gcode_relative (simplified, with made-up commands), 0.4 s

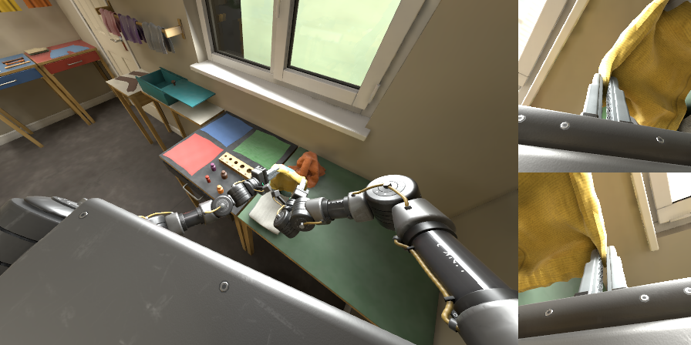R 561 9 179, 99 -5 -14, 13 -17 98, 7. L 582 131 181, 89 -44 -11, -27 -32 -91, 7. Base. Head 22 53. Camera 119 28 787, 56 23 -80, 37 -93 0

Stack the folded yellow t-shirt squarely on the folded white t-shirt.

T1 G91 G1 X-19.3 Y4.3 Z-5.6 A0.0 B0.0 C0.0 S7.7
T2 G91 G1 X-18.2 Y5.0 Z-5.6 A0.0 B0.0 C0.0 S6.6
